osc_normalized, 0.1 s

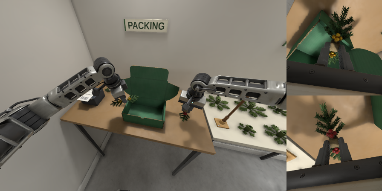R 487 -219 76, 16 -6 -99, 41 91 1, 21. L 489 128 141, 22 -18 -96, 91 39 13, 21. Base. Head 3 42. Camera 124 5 499, 74 4 -67, 6 -100 0

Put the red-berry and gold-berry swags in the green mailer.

[-0.020, 0.025, 0.034, 0.005, -0.003, -0.075, 0.67, 0.011, -0.131, -0.014, 0.018, -0.043, -0.194, 0.67, 0.000, 0.000, 0.000, 0.000, 0.000]
